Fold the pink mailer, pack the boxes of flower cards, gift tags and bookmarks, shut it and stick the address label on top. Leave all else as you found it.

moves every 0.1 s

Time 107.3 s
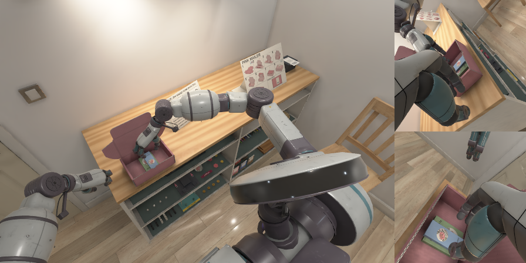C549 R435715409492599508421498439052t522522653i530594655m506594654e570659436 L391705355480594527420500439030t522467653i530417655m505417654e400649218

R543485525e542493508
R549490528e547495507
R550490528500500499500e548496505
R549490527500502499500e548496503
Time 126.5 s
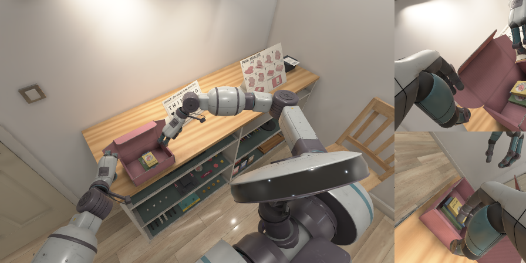C549 R459715426474595517433495426040t521527653i530588654m506588654e599666439 L405694371476581553501555416040t521472653i529411654m506412654e404655207

R505495508502494504500 L491501498495513507500
R504495508502494504500 L492502499496513507500
R504496508502494504500 L492501499496513507500
R504496507502494504500 L492501499496512507500
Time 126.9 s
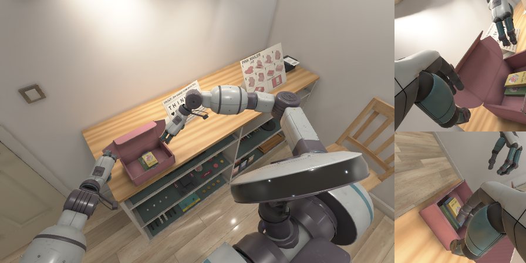C549 R460713429467593517440493420040t521527653i530588654m506588654e602668439 L402694370477582553480549415040t521472653i529411654m506412654e404653206

R505496508502494504500e504502500 L493501499496512507500e499490504
R505495508502494504500 L493501498496512507500
R505495509502494504500 L493499499496513507500
R504495508502494504500 L493500498496513507500
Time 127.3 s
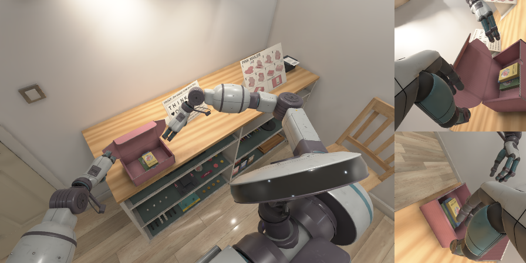C549 R462710432460590517448493415040t521527653i530588654m506588654e605669439 L399694370478582552461541418040t521472653i529411654m506412654e404650208

R504496508502494504500 L494500499496513507500
R505496508502494505500e503504499 L493501498495513507500e496507508
R507494513503491507500e507505499 L490501498494518510500e495509513
R509491517504488509500 L486502498494525514500e493505518
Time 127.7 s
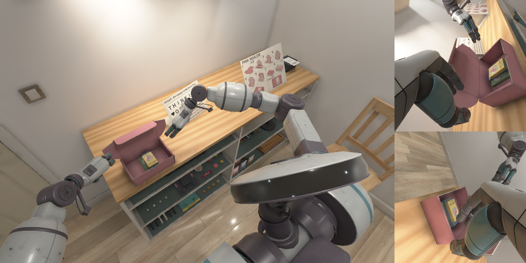C549 R464708437450585515459492409040t521527653i530588654m506588654e608671438 L395694369479583552438529427040t521472653i529411654m506412654e402652211

R511490520505486510500 L483500500495531516500
R511487523506484511500 L479500502496535518500
R512488523506483511500 L475503505499537517500
R511488524506483512500 L472504509504539515500e488503546
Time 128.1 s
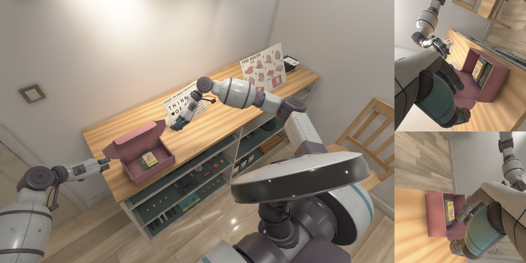C549 R469702446434575509482495402040t521527653i530588654m506588654e611675437 L387694370487579559406509468040t521472653i529411654m506412654e398653223

R510489522505484511500 L470506514509539511500e489505551
R508491519504487509500 L468506519513538508500e490510560
R506493515504490507500 L470507520513534505500
R505493513504492506500 L477506517511526503500e496519556
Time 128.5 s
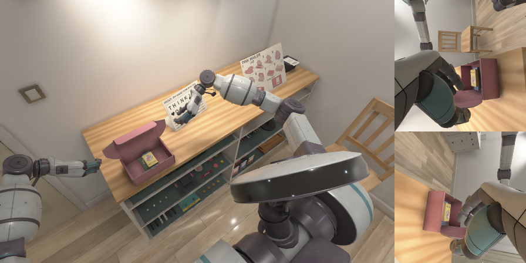C549 R471698453424565500500500400040t521527653i530588654m506588654e610677437 L376695377516566573402501520040t521472653i529411654m506412654e394657246

R505495510503494504500 L486505511507517502500e499519540
R503497504501497502500 L494503505
R501498500 L498500501500501501500
R500499499500500500500
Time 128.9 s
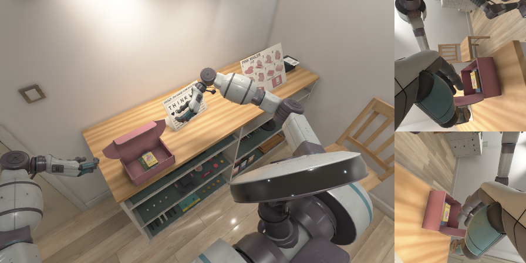C549 R472697455423563498504502400040t521527653i530588654m506588654e609677437 L374696379523563574405499530040t521472653i529411654m506412654e394662256

hold
hold
hold
R490504495 L506503509
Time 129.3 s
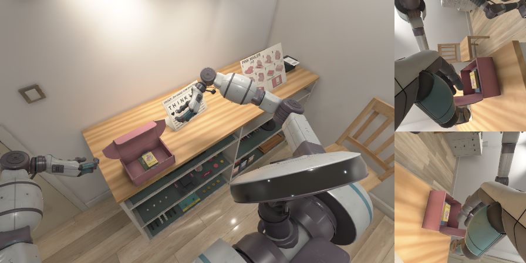C549 R472697455423563498504502400040t521527653i530588654m506588654e609677437 L374696380522563574405498530040t521472653i529411654m506412654e394662256

R479506489e484501501 L513506518e501512511
R470509485500499499500e477502501 L518510525
R468510486e474503501 L519511527
R468509488e474504500 L518508527
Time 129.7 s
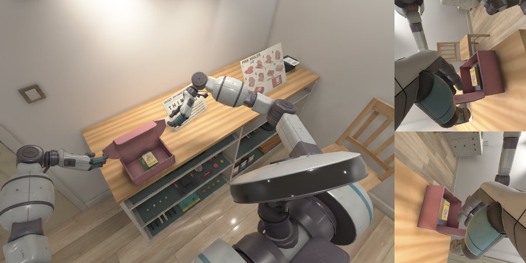C549 R460701449423564497505502400040t521527653i530588654m506588654e600678437 L381700390522563574405499530040t521472653i529411654m506412654e394666262

R472506491e477503499 L517505524
R478504491e482502499 L515503517
R484503491t500503500i500499500m500499500e487502499 L513503512t500498500m500502500
R492502494t500506500i500496500m500496500e495501500 L508503505500499500500t500495500i500503500m500505500
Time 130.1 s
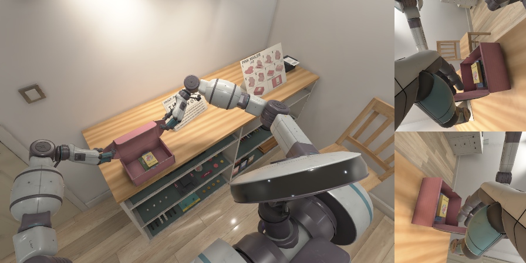C549 R451702445423564497505502400038t521529653i530588654m506588654e592679437 L387701397522563574405499530038t521471653i529412654m506413654e395667267

L504500501
R502501497500501500500t500505500i500495500m500495500 L503500497500499500500t500495500i500503500m500505500
R502499496500502501500t500504500i500495500m500496500 L503499496500498500500t500496500i501503500m500505500
R503500494500502500500t500504500i500495500m500495500 L505501495t500496500i501503500m500505500
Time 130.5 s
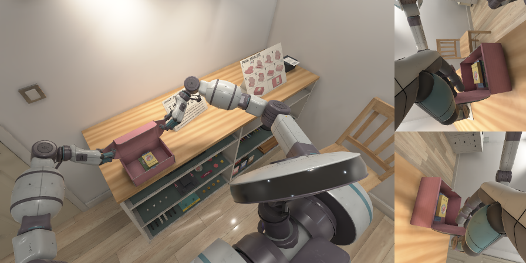C549 R452703444423564499503502400026t521535653i530582654m506582654e593680437 L388702396520564574404498527027t521465653i530416654m506420654e394668265

R503500494500502500500t500504500i500495500m500495500 L506500495500498500500t500496500i500503501m500505500
R502500494499502500500t500499500i500495500m500495500 L506500495500498499500t500496500i500503501m500505500
R502501493499502500500i500495500m500495500 L506500495500497499500t500495500i500504500m500505500
R502500493500503501500i500495500m500495500 L506500496t500501500i500507500m500505500
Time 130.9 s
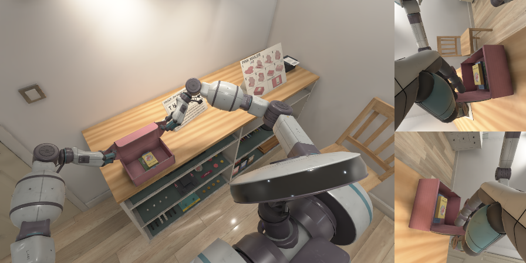C549 R452703441423564501500501400021t521534653i529575655m506575654e596680437 L391702394518564575403499524018t521461654i530420655m506426655e394668260

R502500493i500495500m500495500 L507500497501498500500i500506500m500505500
R501500494500502501500i500495500m500495500 L508500497501498500500i500506500m500499500
R501501493500504502500i500495500m500495500 L508500497502496500500i500507500
R500502490500512503500i500495500m500495500e521500499 L509501498503489499500i500506500
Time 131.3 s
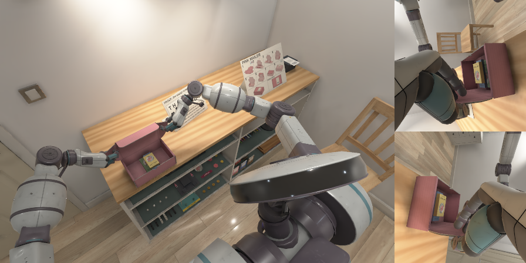C549 R453703439422562506494502400016t521533653i529569655m506570655e599681437 L394702393514562577402498519017t521464654i530428655m506425655e394669255

R499502487500519503500i500494500m500501500 L512501497504480499500t500499500i500507500
R498501485501525504500t501508499i500497499m500498499 L515500497504474500500t500497499i500502499m500501499e503495453
R497502483501528504500t502520495i500492495m500495497e529482501 L518500498505472500500t501486497i500507497m500505498e504492455
R497501485501526504500t503529491i500487493m501491496e521473503 L516500500505475500500t502476493i499512494m500508497
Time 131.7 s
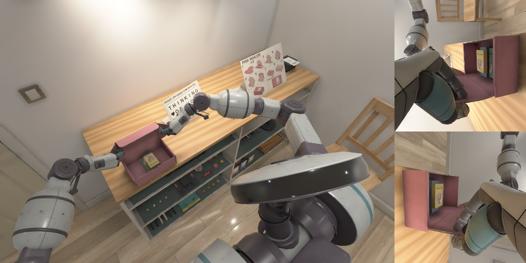C549 R452703434426559534459502409003t522541652i530561652m506569654e611677437 L398702393485558580402499483008t522459652i530436653m506427654e395667239

R496501488501521504500t502526491i500488494m501490495e511475503 L513501501504480500500t503471490i499515493m500509496
R495501491501517503500t501520493i499489496m501489495e504483502 L509501503503483500500t502479492m501509496
R495501491501516503500m500489495e498498500 L509500504503483500500i500513494
R495501492501515503500t501521493i499488495e494516498 L509500503503484500500t502480493i500514494
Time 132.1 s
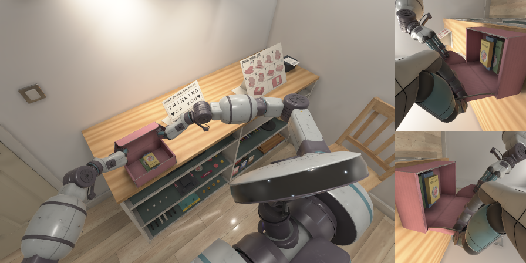C549 R451703431435555552438501422000t521542652i529560652m506565653e613671438 L401702393465555576409499458000t522455651i530437652m507431652e396663232

R495500493502513502500t502523492i500487494m500491496e491527497 L508500502503487501500m500507498
R494500495502512502500e488531496 L507500503502489501500t502479493i498515494e499483500
R494500496502512502500e487531495 L506500504501489501500e499486503
R495500497502511502500e487527495 L506500504501489501500t502478492i498515493
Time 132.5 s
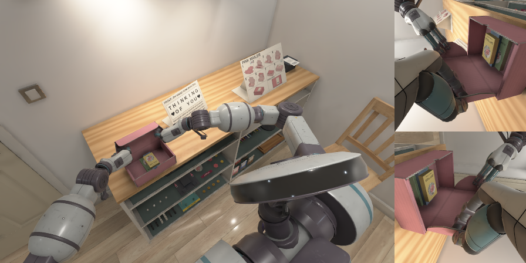C549 R449703429443553563426500433000t522542652i531559652m506564653e609682436 L403702394452553570417499444000t522455652i530438653m506433653e396657231

R495501496502511501500 L507501504502490501500
R494501496502512501500 L507501504502489501500
R493500495502515501500 L507501505501486501500
R492500494502515502500 L506501506502484501500
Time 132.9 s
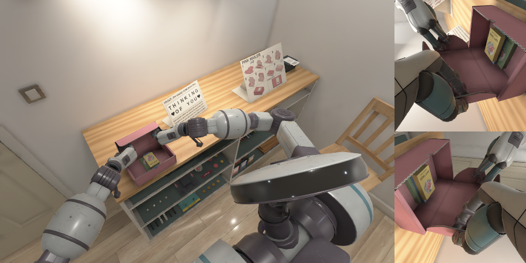C549 R447703428455551573415500447000t523542652i532559652m506563653e602690434 L406702396440551562428500431000t523455652i533439653m506434652e396662234

R496503494504511503500 L506503502504489503500e502528506
R502506493507505505500 L507506496506495505500
R507509491509501506500t500523492i497486494m501494498 L507509491508499507500
R508511490510500507500 L507511490509500508500
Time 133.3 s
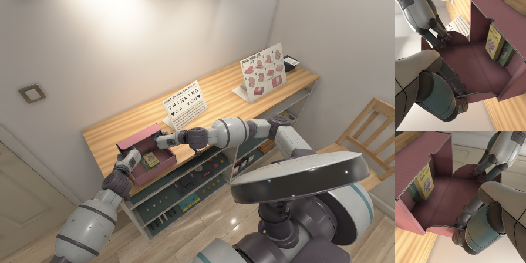C549 R449705425456541580412497453000t522543652i529560653m506563653e600698431 L408704394433541562433502426000t523455652i533439653m506434652e397671233

R508512490511500508500 L508514490510500509500
R507514490512500508500 L507516490511500509500t501477491i496516492m500503499
R507516490512500508500 L507518490511500509500
R507516491512500509500 L506519491511499509500
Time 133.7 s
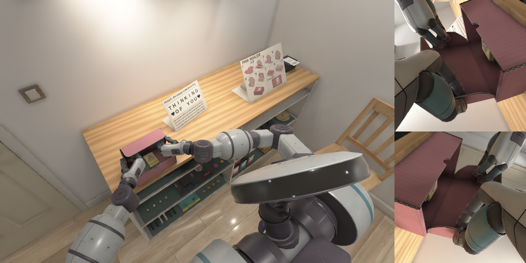C549 R452709421452523585412495452000t521542652i527559653m506562653e606710426 L411708390430523567432506427000t520455652i528438653m506434652e401682226

R506518491512500509500i501485493m500496498 L506519492512499509500
R506518492512501509500 L505519492512500510500
R505518493511501508500e512532478 L504519493511500509500
R504518494510500508500e511529479 L503519495510499509500
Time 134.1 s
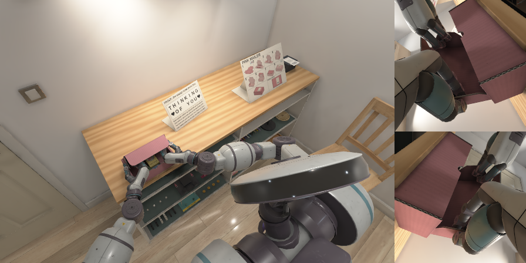C549 R454715418451504587413491451000t521542652i532559653m506562653e611723417 L414714386428504570431509428000t520455652i527438653m506434652e407697220

R502516496509500507500e509526479 L502517497509499508500e517533494
R502515497508500506500e507523480 L501515497507499506500e516528495
R501510499505501503500e504514487 L500510498504499504500e511518497
Le505510499
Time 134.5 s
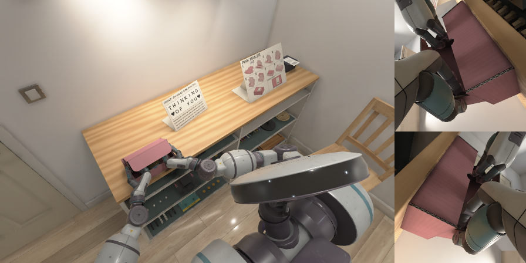C549 R455719416451492587414489450000t521542652i532559653m506561653e615732410 L415717385428492569430510429000t520455652i527438653m506435652e413708217

R499501501501501500500 L498503501
Ri497485492m500497499 L498503501500499500500
hold
L500501500500500500500t505478492i501518492m500501500
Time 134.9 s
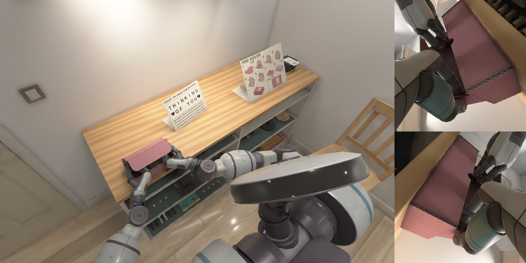C549 R455719416451492587414490451000t520542652i527559652m506562653e615733410 L415717385428492569431510429000t520455652i528438653m506434652e413709218

L500501500
hold
hold
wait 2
Lt502488497i497509496
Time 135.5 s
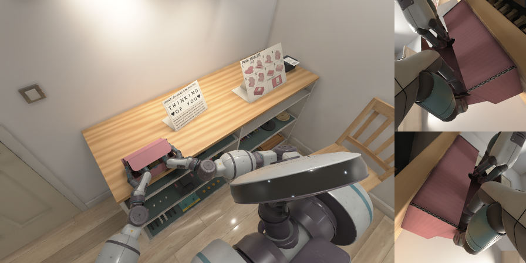C549 R455719416451492587414490451000t519542652i526559652m506562653e615733410 L415717385428491569430511429000t522456652i534439653m506434653e413709217

Rt504524492i502484491m500498499 Lt500499500i499500500m500500501
Lt500501500i500499500m500499500
R500501500 Li501499500
Li501499500m500498500
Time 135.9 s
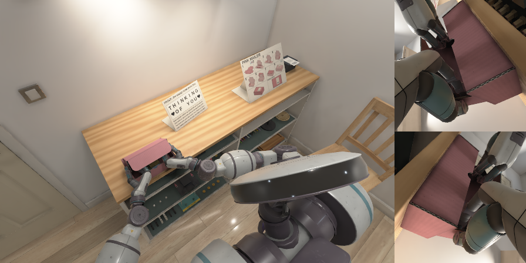C549 R455719417451492587414490451000t520543652i530559652m506562653e615733410 L415717385428492569430510429003t521459653i534438653m506434653e413709218

Lt501499499i501498500m500498500
Lt501503499i501496500m500495500
Lt502503499i501496500
Lt502503500
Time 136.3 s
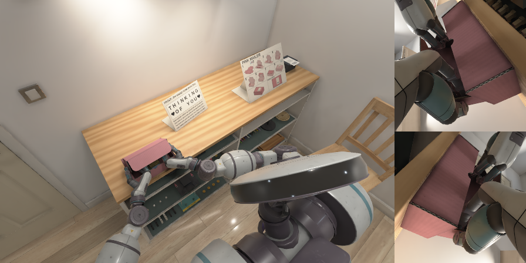C549 R455719417451492587414490451000t520543652i530559652m506562653e615733410 L415717385428492569430510429008t522461652i535435653m506429653e413709218

Lt500501501i499495501m500497501
Lt499499501i499492501m500497501
Li497493501m500497501
L503501494t499498501m500498501
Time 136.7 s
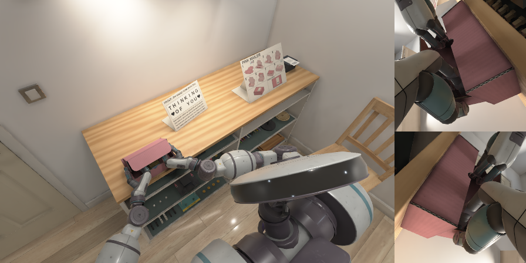C549 R455719417451491587414490451000t520543652i530559652m506562653e615733410 L415717385428492569431510429014t522461653i533427654m506426654e413709218

L510503484i497498500
Rt504523492i498483491 L515503474500499499500t500503500i498495500m500495500
L517501469500498498500t500507500i498491500m500492500
L508497467499496494500t500510500i499489500m500489500e499475476
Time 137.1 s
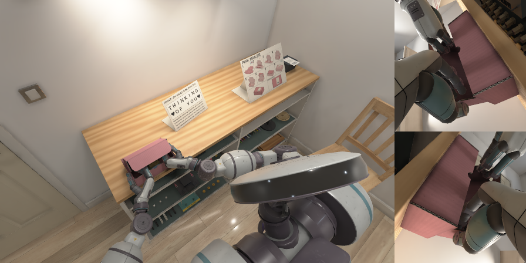C549 R455719417451491587414490451000t521542652i531559652m506562653e615733410 L420718376427493568432511428022t521463653i530421654m506421654e415706210

L493492466498493488500t500511500i500489500m500489500e495464476
L479485466497489482500t500511500i500489500m500489500e493456478
L473480468496486478500t500510500i500490500m500490500e492453481
L476475477496484476500m500492500
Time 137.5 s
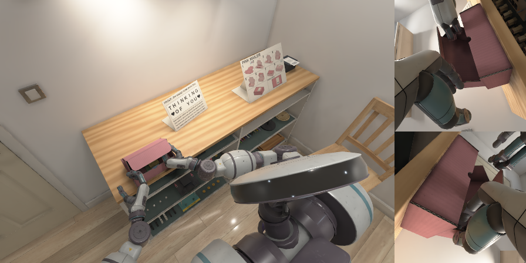C549 R455719416451491587414490451000t521542652i531559652m506563653e615733410 L414714361419514557446522419049t521477653i530407655m506407654e412689201

Ri497482490 L483474489496483475500m500496500
L489474499496483474500m500499500
L493473506495483474500m500501500
L496470513495483473500
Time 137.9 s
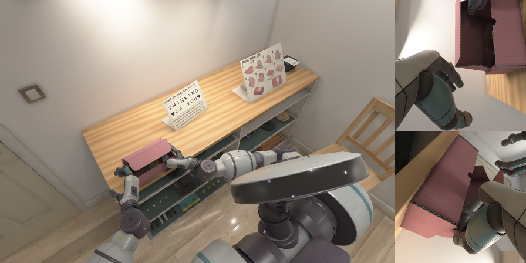C549 R455719416451491587414490451000t520542652i531559652m506563653e615733410 L408704358419546536477531408056t521480653i530404654m506403654e409685206

L499469517495483472500
L501469523495481470500e483523576
L504470528495480467500e485520590
L510474534494480467500e489516599
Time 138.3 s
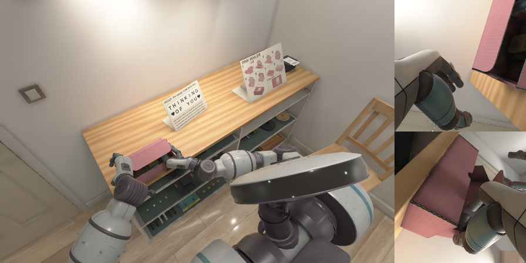C549 R455719416452491587414490451000t520542652i530559652m506563653e615733410 L409694365440579513514526405056t521480654i530404654m506404654e402694234

L516482539494481468500e497513601
Rt505523492i498481490m501498500 L521488543494481470500e504510598
L526494547494481471500e505496586
L528499547495483473500e503481568
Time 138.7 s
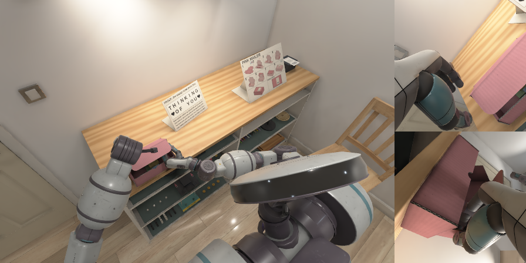C549 R455719416452491587413490451000t520542652i530559652m506563654e615733410 L419690381479598494546505411056t521480654i530404654m506404654e402697271

L525502542496485477500e501475548
L520506534497488482500e501478532
L514510523499492488500e499483515
L509515514500496494500e498490503
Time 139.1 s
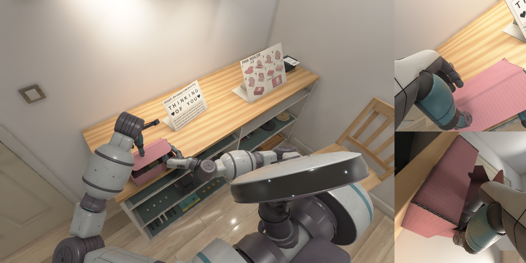C549 R455719416451492587414490451000t520542652i529559652m507563654e615733409 L429692395507599487560486421056t521480654i530404654m506404654e402687287

L506519507e499500498
L504519505501499499500e501507497
L504519504
L503514503
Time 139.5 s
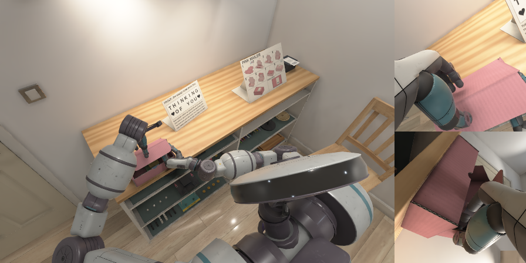C549 R455719416451492587414490451000t520542652i529559652m507563654e615733410 L432699398510599488561484422056t521480654i530404654m506404654e402689286

L502509502
hold
hold
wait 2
L500501500
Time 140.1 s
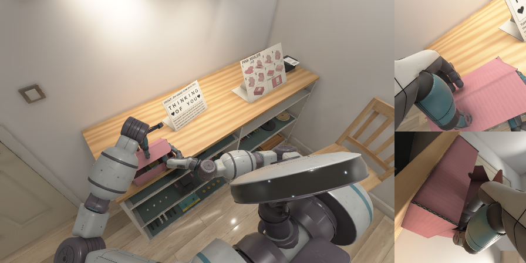C549 R455719416451492587414490451000t520542652i529559652m507563654e615733410 L432701398510599488561485422056t521480654i530404654m506404654e403690286

hold
L500500500t501500499
hold
Rt506523492i499481489 L500500500
hold
Rt504515495i499487493m500499499
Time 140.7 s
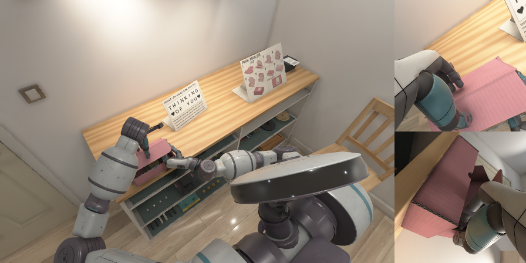C549 R455719416451492587414490451000t520542652i529559652m507563654e615733410 L432701398510599488561485422056t522480653i530404654m506404654e403690286

Rt501504499i500497499m500499500 L500499501499501499500t500500501
Rt500499500i501500500m500501500 L501499502498502498500
Ri502501500 L502498503497502498500
R502501497t501500500i501501500m500501500 L502499502497501498500
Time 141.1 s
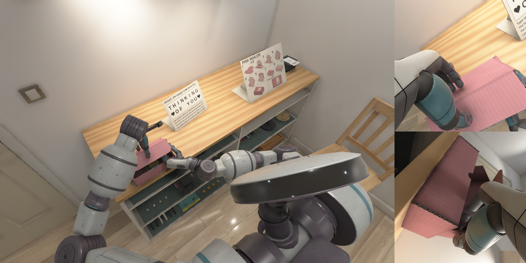C549 R455719416451492587414490451002t519540653i529560652m507564654e615733410 L433701398512598485559481421056t522480653i530404654m506404654e403689287

R510501488t501500500i500501500m500502500
R519501478t501497500i500504500m500504500 L501500500
R527500473t501495500i500512501m500508500e522502493
R534499477t501496500i500512501m500510500 Lt499500500
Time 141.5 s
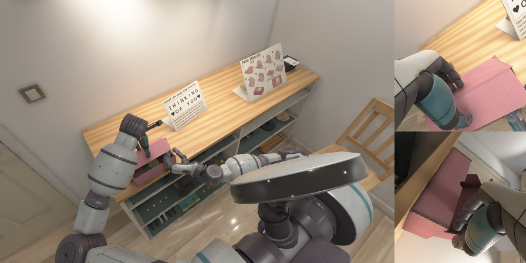C549 R464719408451492587414490451013t521536653i529569653m507570654e620734407 L433700398512598484559480422056t522480654i530404654m506404654e403689289

R541497490t501499500i500509501
R548495502t501502500i500504501m499504500 L501502500502501502500
R553492510499500501500t500503500e557472500 L502505497508500506500
R554490513495501501500t500498501i500506501m500505501e558466500 L504508494514500510500t500499500i500502500
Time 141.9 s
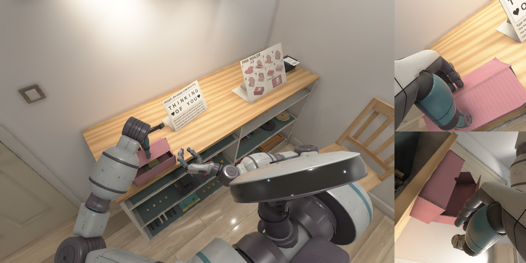C549 R484717409451494587414489451017t521538653i529575654m506576654e640727406 L433702398507599491559489420056t521480653i530404654m506404654e403690286

R551487519486503503500t500498500e554462499 L504510493516500512500t501496499m500501500
R547484525477504505500m500503500e549457500 L504511493516500512500t501493499i500503500m500502500
R542483534468506506500 L503511495515500511500i500504500
R538483539462507507500 L503512496515500511500m500503500
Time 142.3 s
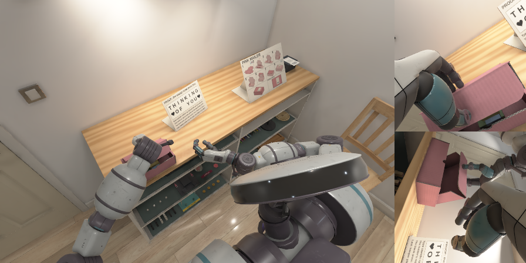C549 R503712420455523587413467464024t521536653i529580655m506580654e661709407 L434705397490599513559517421049t521475653i530406655m506405654e402696275

R536481541460508509500 L502511497514500510500t500497500i500504500
R536481541462509511500 L502511497513500509500t500497500m500502500
R535482543465511513500e533443494 L501508498511500508500t500496500i500503500m500502500e502509482
R533484547469514514500 L501509498510500508500i500503500m500502500e502508483
